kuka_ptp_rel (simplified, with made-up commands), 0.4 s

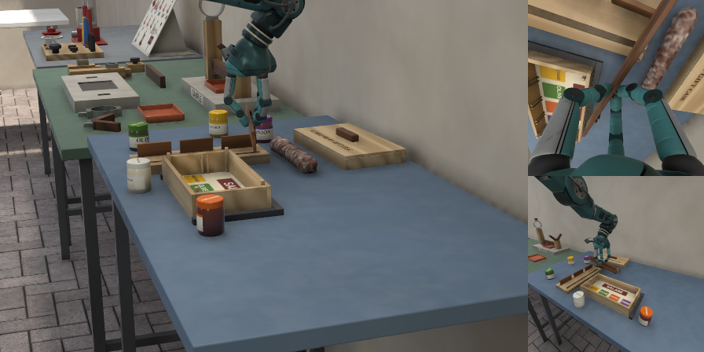R joints -20 47 28 10 -113 15, 504 170 108, 2 1 -100, 100 9 2, 5, tips 0 -15 153, 8 4 150, -8 4 150. Torso joints 811. Base. Camera 575 -1552 491, -3 96 -28, 100 3 -2

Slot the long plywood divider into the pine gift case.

PTP_REL {A1 3.67, A2 -2.79, A3 5.57, A4 8.56, A5 -0.23, A6 14.40}
GRIP(21.8)
SET_index({index_x 1.0, index_y 0.0, index_z 0.0})
SET_middle({middle_x -2.0, middle_y -0.5, middle_z 1.0})
